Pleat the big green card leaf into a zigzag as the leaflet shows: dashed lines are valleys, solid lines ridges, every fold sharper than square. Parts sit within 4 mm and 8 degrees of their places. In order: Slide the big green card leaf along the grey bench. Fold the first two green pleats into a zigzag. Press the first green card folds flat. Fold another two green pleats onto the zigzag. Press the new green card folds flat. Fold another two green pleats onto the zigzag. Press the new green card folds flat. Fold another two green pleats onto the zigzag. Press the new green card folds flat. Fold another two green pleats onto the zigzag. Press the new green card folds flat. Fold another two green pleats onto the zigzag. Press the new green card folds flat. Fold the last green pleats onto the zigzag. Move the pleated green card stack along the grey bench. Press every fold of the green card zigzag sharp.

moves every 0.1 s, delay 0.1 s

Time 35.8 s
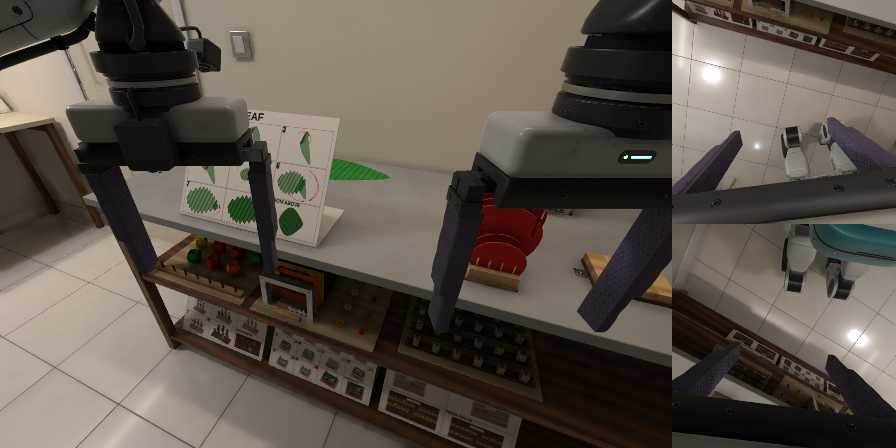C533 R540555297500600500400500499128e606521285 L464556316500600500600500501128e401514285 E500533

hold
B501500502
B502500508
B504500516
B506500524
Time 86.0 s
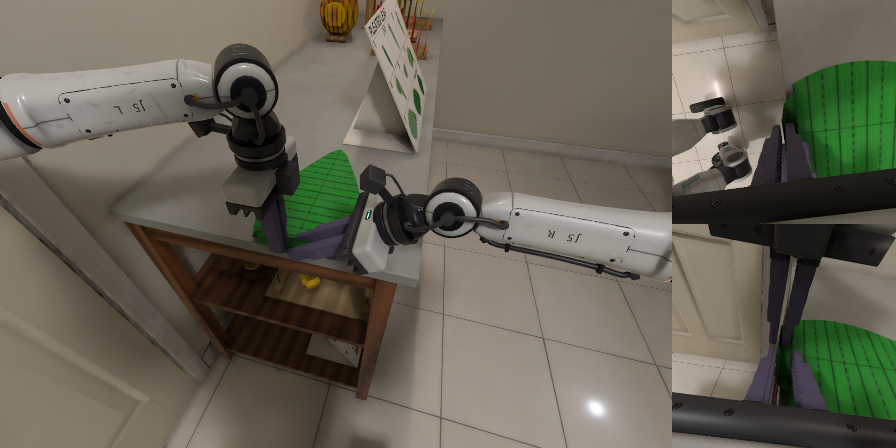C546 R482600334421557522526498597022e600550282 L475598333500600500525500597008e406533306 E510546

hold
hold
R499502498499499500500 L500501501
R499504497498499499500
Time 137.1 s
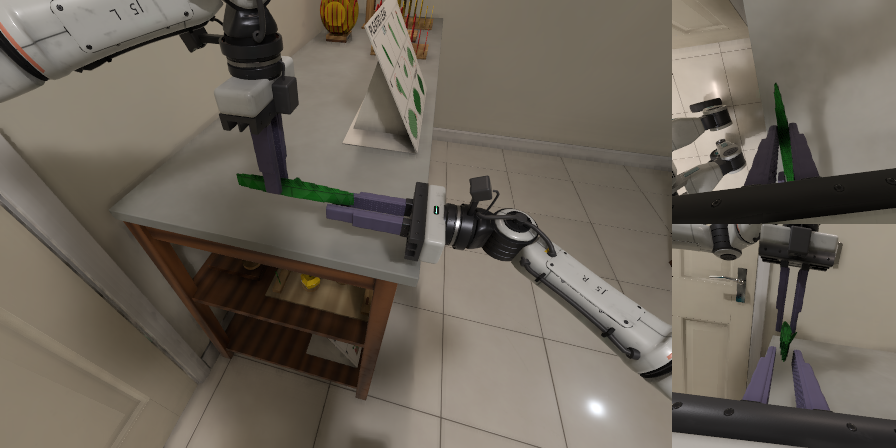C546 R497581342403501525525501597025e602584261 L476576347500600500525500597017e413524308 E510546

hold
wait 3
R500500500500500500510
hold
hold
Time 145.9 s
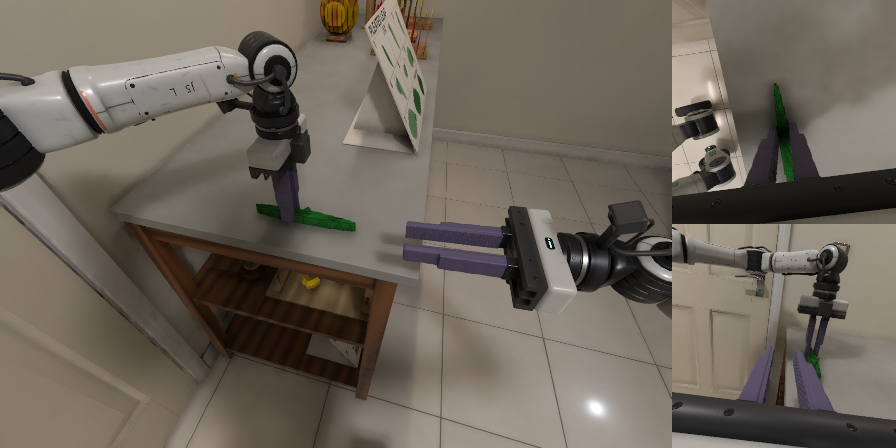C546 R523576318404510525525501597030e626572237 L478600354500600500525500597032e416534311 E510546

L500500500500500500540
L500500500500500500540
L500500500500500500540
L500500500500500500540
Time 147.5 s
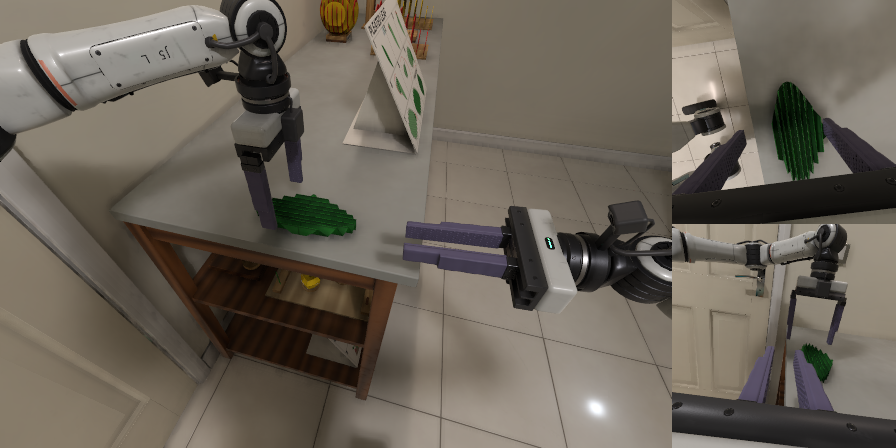C546 R523576318404510525525501597030e626572237 L475586348500600501525499597116e410528308 E510546

L487482469
L490486476
L495493489
hold
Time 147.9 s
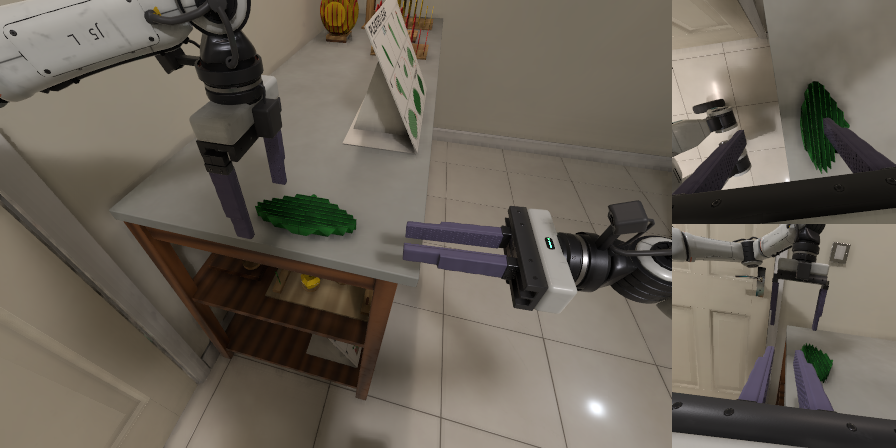C546 R523576318404510525525501597030e626572237 L471579338500600501525499597116e404526305 E510546

hold
hold
hold
hold
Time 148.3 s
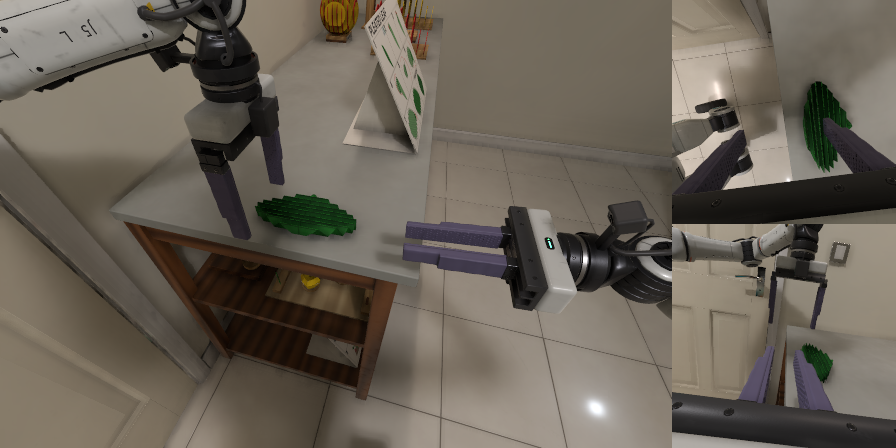C546 R523576318404510525525501597030e626572237 L470579337500600500525500597116e404526304 E510546

hold
hold
hold
hold
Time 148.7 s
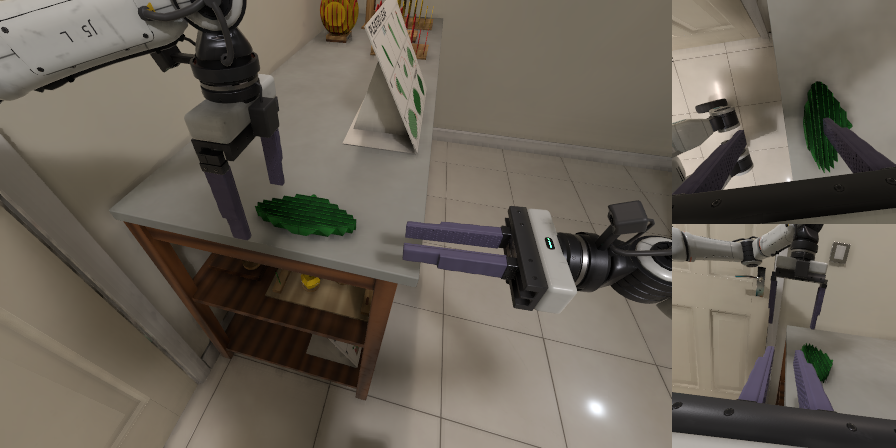C546 R523576318404510525525501597030e626572237 L470579337500600500525500597116e404526304 E510546

hold
hold
hold
hold
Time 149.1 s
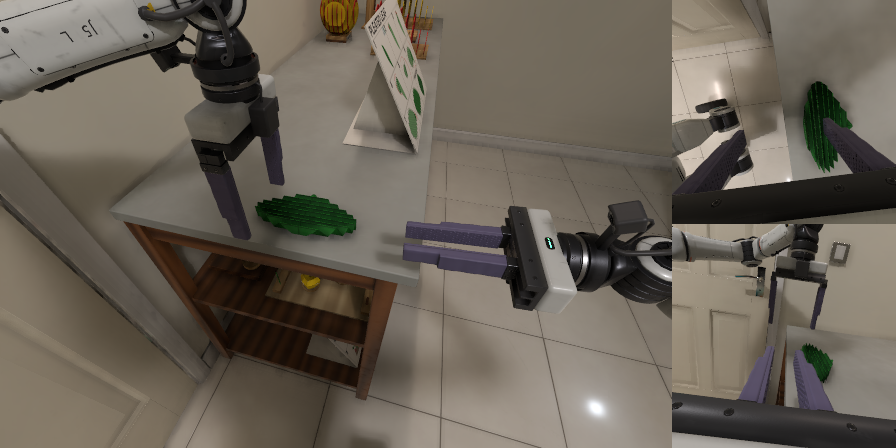C546 R523576318404510525525501597030e626572237 L470579337500600500525500597116e404526304 E510546

done
